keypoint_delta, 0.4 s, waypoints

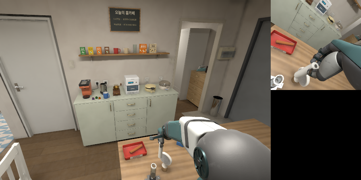R 152 572 532, 1 100 1, 5 -1 100, 15, tips 16 29 124, 22 59 125, 3 60 126. Base. Camera 856, 0 39 92, 100 0 0

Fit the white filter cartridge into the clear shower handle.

R461521463501501515496501485t500517495i498490496m501491496 B500500500
